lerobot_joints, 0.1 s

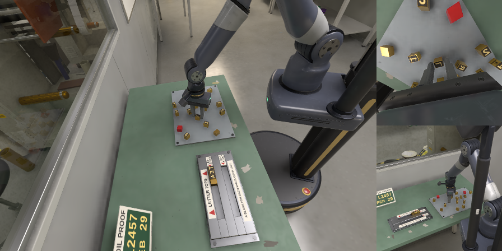R joints -27 50 92 0 38 -60, 458 205 25, 1 0 -100, 100 -5 1, 29. Torso joints 527. Base. Camera 280 733 594, 27 -60 -75, -95 -30 -10
{"j1.pos": -27.1, "j2.pos": 50.0, "j3.pos": 91.7, "j4.pos": 0.0, "j5.pos": 37.8, "j6.pos": -59.8, "grip.pos": 26, "t1.pos": 527.0, "forward.pos": 0.0, "left.pos": 0.0, "turn_left.pos": 0.0}

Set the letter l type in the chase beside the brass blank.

{"j1.pos": -27.2, "j2.pos": 50.0, "j3.pos": 91.6, "j4.pos": 0.0, "j5.pos": 37.9, "j6.pos": -59.7, "grip.pos": 0, "t1.pos": 527.0, "forward.pos": 0.0, "left.pos": -0.1, "turn_left.pos": 0.0}
